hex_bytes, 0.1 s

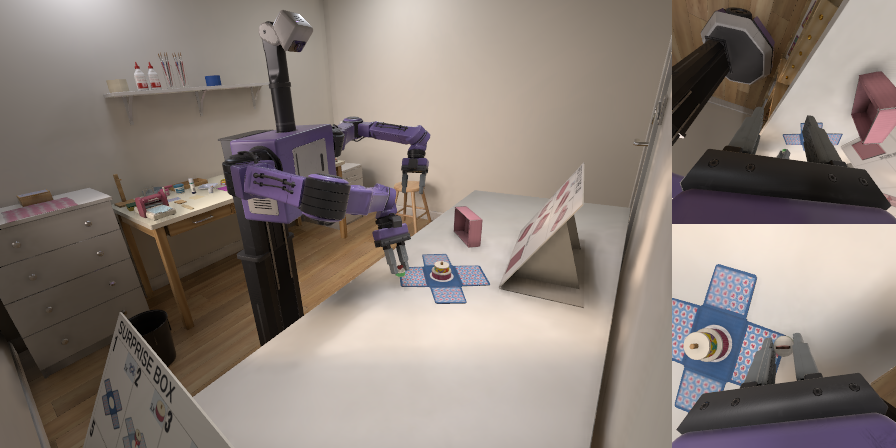R 139 498 853, 16 90 -41, -93 0 -37, 27. L 263 392 1255, -19 90 -38, 90 0 -44, 56. Camera 552, -3 37 93, 100 9 0

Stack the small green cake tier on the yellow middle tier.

8377997E588C8086E5C44800800800800800800679
